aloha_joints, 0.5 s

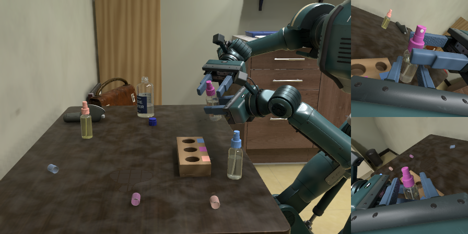R joints 64 43 -72 125 33 -46 -133, 482 -6 905, 63 66 -41, 71 -70 -2, 46. L joints 13 12 -24 120 -133 53 -1, 471 -14 862, 56 -80 -22, -72 -60 36, 32. Torso joints 265. Base. Camera 773 872 1111, -21 -93 -29, -98 22 0
[0.230, 0.208, -0.411, 2.089, -2.315, 0.920, -0.014, 0.29, 1.126, 0.755, -1.261, 2.185, 0.578, -0.805, -2.319, 0.42, 0.265, 0.000, 0.000, 0.000]

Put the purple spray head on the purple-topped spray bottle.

[0.238, 0.220, -0.426, 2.098, -2.347, 0.923, -0.035, 0.20, 1.265, 0.721, -1.298, 2.157, 0.808, -0.955, -2.383, 0.42, 0.265, 0.000, 0.000, 0.000]
